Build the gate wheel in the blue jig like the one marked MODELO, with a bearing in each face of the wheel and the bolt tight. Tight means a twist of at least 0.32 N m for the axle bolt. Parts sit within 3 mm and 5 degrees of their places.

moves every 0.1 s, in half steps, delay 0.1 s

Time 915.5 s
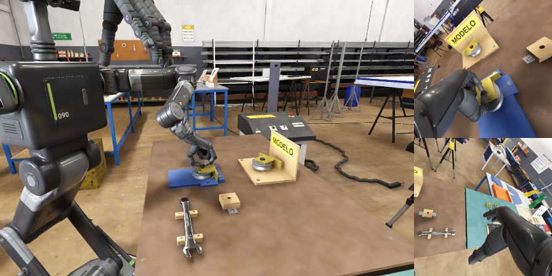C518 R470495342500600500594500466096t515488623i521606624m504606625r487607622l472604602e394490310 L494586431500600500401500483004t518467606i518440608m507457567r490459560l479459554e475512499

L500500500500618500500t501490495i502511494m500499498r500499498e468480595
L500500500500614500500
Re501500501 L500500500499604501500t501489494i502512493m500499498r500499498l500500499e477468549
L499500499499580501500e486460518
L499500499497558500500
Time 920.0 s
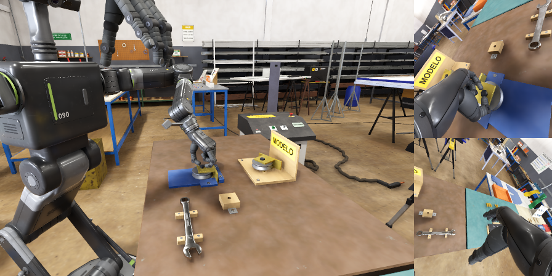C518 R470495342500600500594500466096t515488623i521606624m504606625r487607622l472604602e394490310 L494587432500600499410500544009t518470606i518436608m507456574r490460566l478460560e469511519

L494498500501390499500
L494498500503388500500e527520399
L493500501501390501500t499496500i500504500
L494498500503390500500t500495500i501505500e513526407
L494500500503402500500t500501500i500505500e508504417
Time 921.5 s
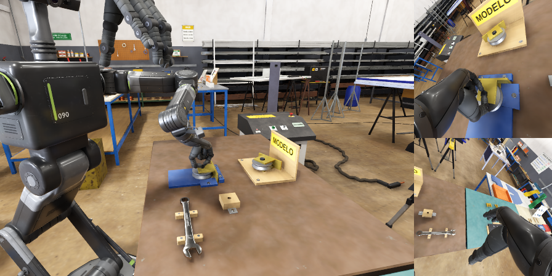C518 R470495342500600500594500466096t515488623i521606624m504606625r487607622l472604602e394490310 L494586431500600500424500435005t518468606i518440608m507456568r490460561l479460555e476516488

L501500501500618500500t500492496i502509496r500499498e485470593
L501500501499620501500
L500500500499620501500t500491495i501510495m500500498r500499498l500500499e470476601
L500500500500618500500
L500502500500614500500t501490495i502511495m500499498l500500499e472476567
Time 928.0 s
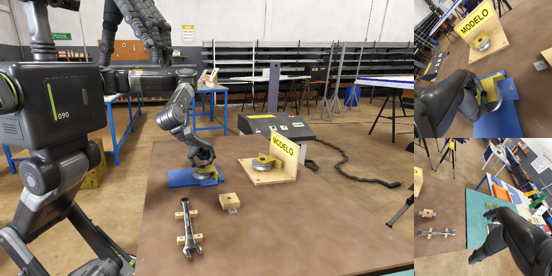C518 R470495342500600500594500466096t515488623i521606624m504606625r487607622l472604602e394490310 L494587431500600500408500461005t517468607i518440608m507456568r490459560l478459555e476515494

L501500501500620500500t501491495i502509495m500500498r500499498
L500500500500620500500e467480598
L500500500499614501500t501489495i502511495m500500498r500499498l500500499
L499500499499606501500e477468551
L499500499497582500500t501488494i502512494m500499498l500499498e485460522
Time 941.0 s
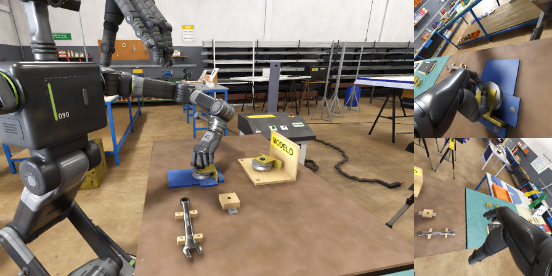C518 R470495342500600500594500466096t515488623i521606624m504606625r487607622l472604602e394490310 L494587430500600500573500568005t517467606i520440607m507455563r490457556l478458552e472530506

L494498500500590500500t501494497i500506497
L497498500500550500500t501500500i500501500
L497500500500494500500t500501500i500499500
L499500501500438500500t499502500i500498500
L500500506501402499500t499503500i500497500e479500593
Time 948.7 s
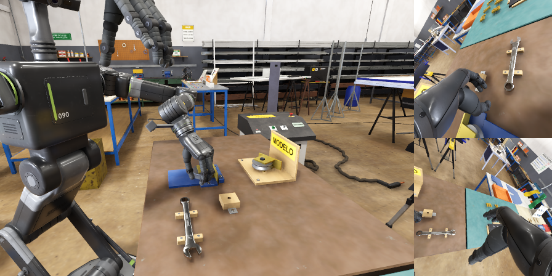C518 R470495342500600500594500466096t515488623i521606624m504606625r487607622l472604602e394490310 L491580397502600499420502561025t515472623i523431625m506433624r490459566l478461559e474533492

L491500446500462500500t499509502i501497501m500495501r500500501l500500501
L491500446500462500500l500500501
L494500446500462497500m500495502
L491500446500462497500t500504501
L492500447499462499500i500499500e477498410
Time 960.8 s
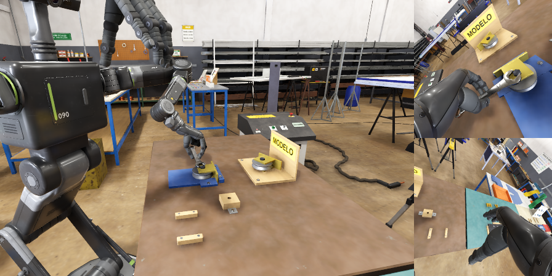C518 R470495342500600500594500466096t515488623i521606624m504606625r487607622l472604602e394490310 L486584455508600499403508478013t515468624i524440625m506440625r490457556l478459551e467506521

L494474464
L500482429501502501500e532484425
L500492408e537490398
L500496397500502500500e535500390
L499498398500502500500e526508392
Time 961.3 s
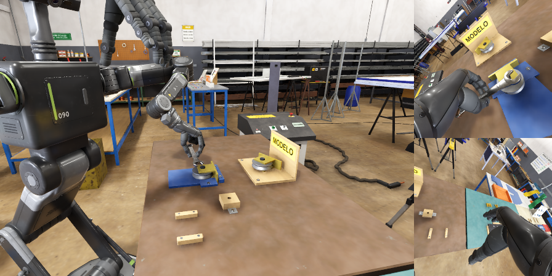C518 R470495342500600500594500466096t515488623i521606624m504606625r487607622l472604602e394490310 L485580445508600500403508479013t515468624i524440625m506440625r490457556l478459551e471503510

L500496400e519506399
L500498400499502499500e512508397
L500496400499502499500e506510403
L500496400e500508405
L500496400500502500500e494508408
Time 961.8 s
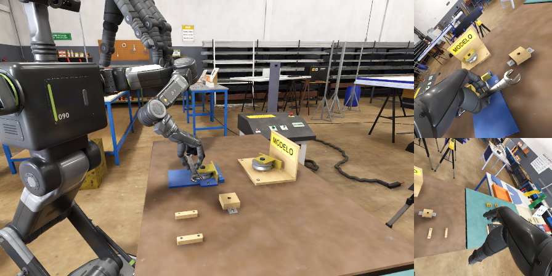C518 R470495342500600500594500466096t515488623i521606624m504606625r487607622l472604602e394490311 L485580416508600500402508480013t515468624i524440625m506440625r490457556l478459551e476505479

L502496401499504499500e490512412
L500496400e484512412
L500500402e480516413
L502494401497502500500e474512413
L500498400e472534420
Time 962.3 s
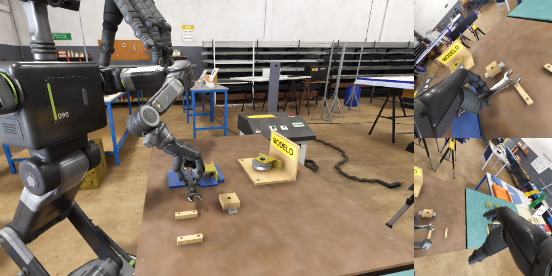C518 R470495342500600500594500466096t515488623i521606624m504606625r487607622l472604602e394490310 L486580392508600500402508482013t515468624i524440625m506440625r490457556l478459551e473507461

L502494401499504499500e469552425
L500498402e462568423
L501508415e458568430
L500518432e457566441
L500536459e465568462
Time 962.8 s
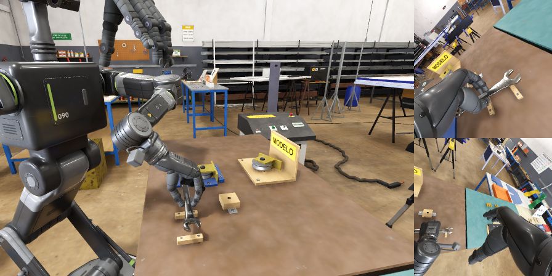C518 R470495342500600500594500466096t515488623i521606624m504606625r487607622l472604602e394490311 L486581367508600500402508484013t515468624i524440625m506440625r490457556l478459551e464520441

L499550484e475568485
L500544500t503480493i499509497e485554498
L501528504t502485496i499507498m499508497e491534502
L500510503t500495499i500502499m500503499e494516500
Lt499500500i500499500m500499500
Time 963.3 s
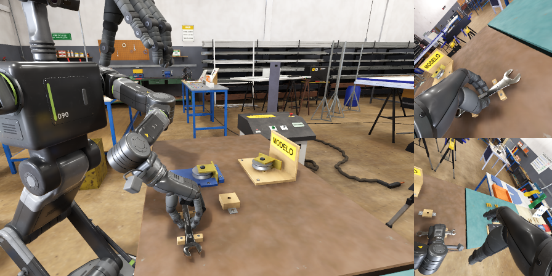C518 R470495342500600500594500466096t515488623i521606624m504606625r487607622l472604602e394490311 L486590361508600500402508484013t515468624i524440625m506440625r490457556l478459551e458534437

Lt499501500i500498500m500498500
Lt500501499i500498500m500498500
Lt500502500i500498500m500498500
Lt500505500i500495500m500493500r500501501l500501501
Lt500507500i500493500m500492500r500500503l500501504
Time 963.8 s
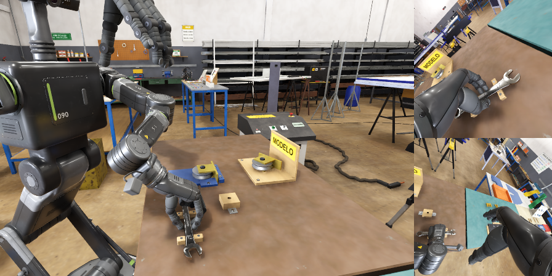C518 R470495342500600500594500466096t515488623i521606624m504606625r487607622l472604602e394490311 L486591361509600499402508484019t515471624i524437625m506437626r490457556l478459551e458535437

Lt500505500r500501504l500501503
Lr500501503l501501506
Lr500503504l501501504
Lr500502504l501501504
Lr500502503
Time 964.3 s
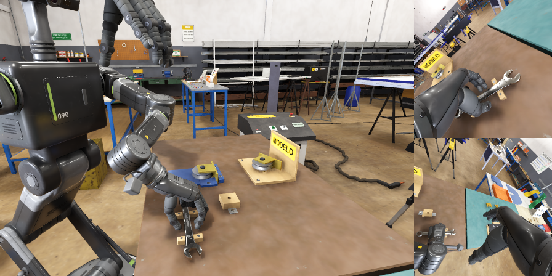C518 R470495342500600500594500466096t515488623i521606624m504606625r487607622l472604602e394490311 L486591361509600499402508484032t515477624i524430625m506430626r490460562l478461558e458534437

Lr500500502
Lr500500502
hold
hold
L497470503
L496438504
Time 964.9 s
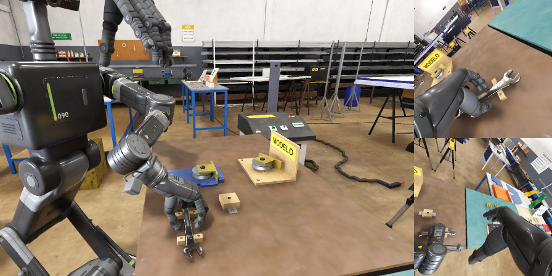C518 R470495342500600500594500466096t515488623i521606624m504606625r487607622l472604602e394490311 L486589361508600499402508484032t515477624i524430625m506430626r490460565l479461559e458534437

L485414511
L472408520e521454514
L458402528e523430517
L453404532e521412516
L465434524e511434509
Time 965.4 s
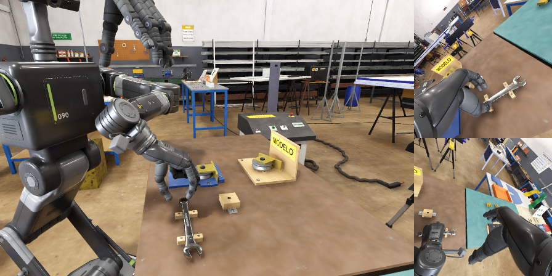C518 R470495342500600500594500466096t515488623i521606624m504606625r487607622l472604602e394490311 L480569365509600499402509484032t515477624i524430625m506430626r490460565l479461559e462524440

L485474514501500501500
hold
hold
hold
hold
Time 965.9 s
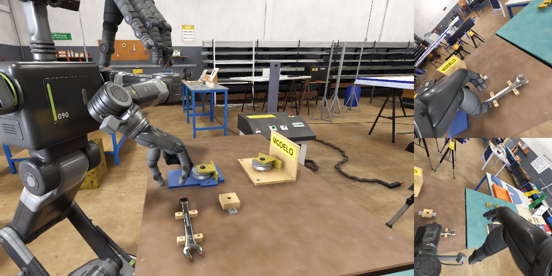C518 R470495341500600500594500466096t515488623i521606624m504606625r487607622l472604602e394490311 L477563367508600499402508484032t515477624i524430625m506430626r490460565l479461559e464516442

hold
hold
hold
hold
hold
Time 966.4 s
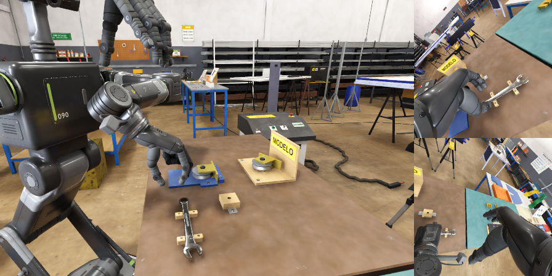C518 R470495342500600500594500466096t515488623i521606624m504606625r487607622l472604602e394490311 L477563367508600499402508484032t515477624i524430625m506430626r490460565l479461559e464516441

hold
hold
hold
hold
hold
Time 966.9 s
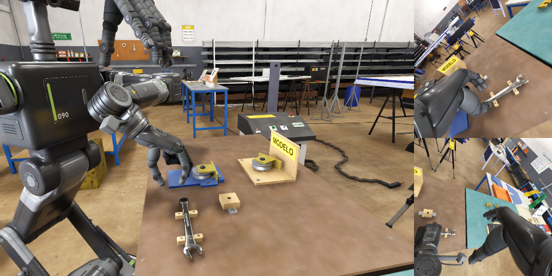C518 R470495342500600500594500466096t515488623i521606624m504606625r487607622l472604602e394490311 L477563367508600499402508484032t515477624i524430625m506430626r490460565l479461559e464516441

done
